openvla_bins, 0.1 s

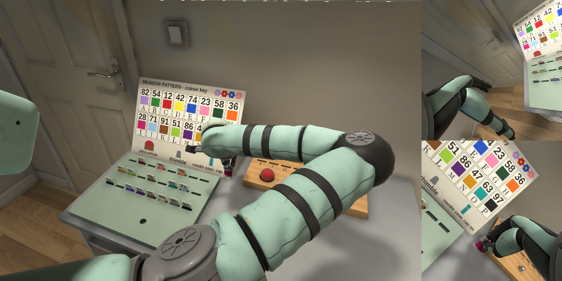R 53 79 772, 6 80 59, 40 -56 72, 0, tips 13 35 104, 19 44 105, 5 43 104. L -437 -5 545, 5 81 59, 36 54 -76, 81, tips 13 10 103, 18 -89 104, 3 -90 105. Base. Camera 639, -5 -80 -59

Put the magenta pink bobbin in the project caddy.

144 123 133 128 128 128 0 128 128 128 128 128 128 128 128 128 128 128 128 128 128 128 255 128 128 128 128 128 128 128 128 128 128 128 128
